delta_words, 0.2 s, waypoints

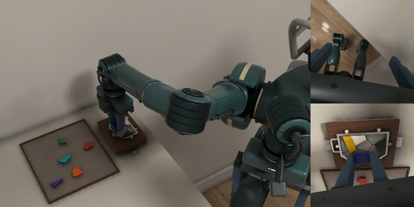R -109 926 907, 0 100 0, 66 0 -75, 28. L 216 708 500, 0 100 0, -89 0 45, 110. Base. Camera 984, 0 68 73, 100 0 0

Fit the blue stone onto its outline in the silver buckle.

R down 6 tipaway 0 close 4 L right 0 B500500500
